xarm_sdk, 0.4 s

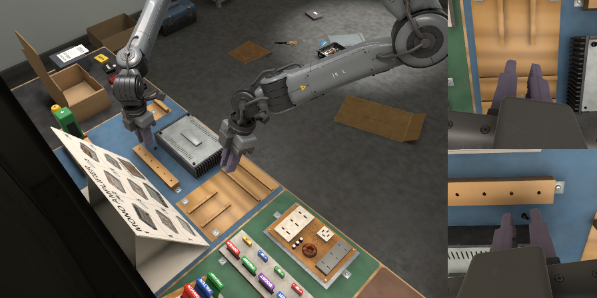R 364 -95 67, 2 1 -100, 16 -99 -1, 20. L 277 210 133, 33 -7 -94, -20 -98 0, 17. Base. Camera 645 677 868, -40 -53 -75, -74 66 -7
right.set_servo_cartesian([363.6, -95.2, 67.2, -179.6, -1.2, 9.0])
right.set_gripper_position(182)
left.set_servo_cartesian([276.9, 210.0, 133.3, -180.0, -19.9, -11.3])
left.set_gripper_position(151)
base.move(0.0, 0.0, 0.0)

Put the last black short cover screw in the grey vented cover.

right.set_servo_cartesian([366.8, -96.0, 45.6, -179.9, 0.0, 7.4])
left.set_servo_cartesian([276.2, 209.3, 133.0, -180.1, -19.9, -11.3])
base.move(-0.1, -0.1, 0.0)
